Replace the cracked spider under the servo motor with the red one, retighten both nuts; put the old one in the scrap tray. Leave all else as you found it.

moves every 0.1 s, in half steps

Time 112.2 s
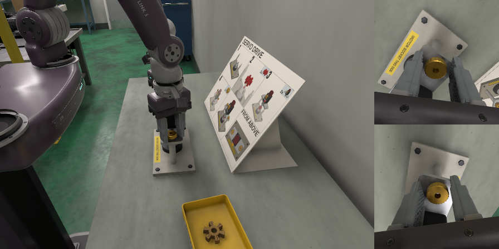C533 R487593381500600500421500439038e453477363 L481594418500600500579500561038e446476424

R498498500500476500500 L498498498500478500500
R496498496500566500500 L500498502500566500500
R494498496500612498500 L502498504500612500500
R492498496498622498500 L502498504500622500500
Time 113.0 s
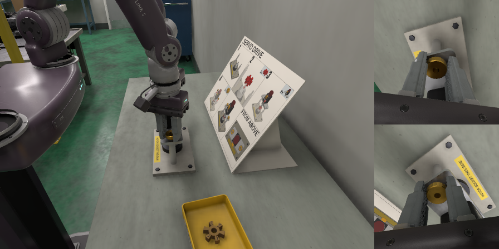C533 R485593381500600500411500546028e452477363 L483594418500600500589500454028e447477424

R496498502500572500500 L502498498500572500500
R498498500500520500515 L500498500500520500515
R500498498500456500509 L498498502500456500510
R502498496500406500500 L494498502500406500500
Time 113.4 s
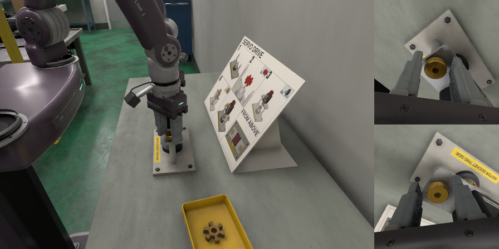C533 R485593381500600500421500561037e452477363 L483594418500600500579500438038e447477424

R504498498500382500500 L492498502500382500500
R504498498500378500500 L492498502500378500500
R504500500502378500500 L492498500500378500500
R504500502502376500500 L492498496500376500500
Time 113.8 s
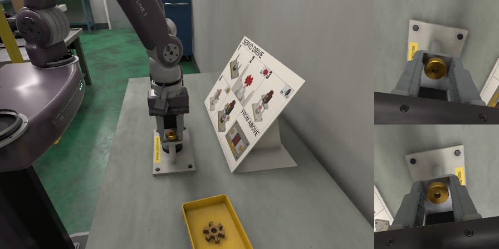C533 R486593380500600500402500479037e453477363 L482594419500600500598500521038e446476425

R504498502500378500500 L492498494502378500500
R502498504500394500463 L494500496502394500462
R498498500500478500500 L496500500500478500500
R496498498500566500500 L500500502498566500500
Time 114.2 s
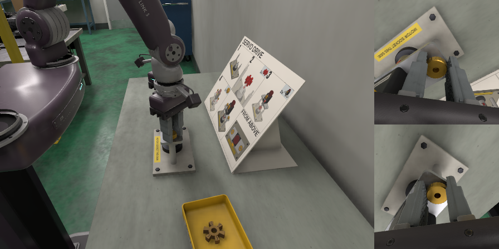C533 R487593381500600500432500427028e453478364 L481594418500600500568499573028e446476424

R494498496500612498500 L502500504500612502500
R492498498500622498500 L502500504500622502500
R492498498500624500500 L504500502500624500500
R492498500500622500500 L504500500500622500500
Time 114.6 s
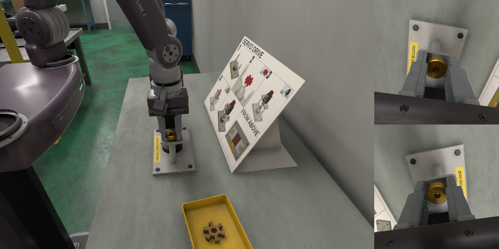C533 R486593380500600500400500503028e452477363 L482594419500600500600500497028e446476424

R492498502498622500500 L504500500500622500500
R494498504498612500500 L504500498500612500500
R496498502500572500500 L502498498500572500500
R498498502502528500500 L500498500500528500500
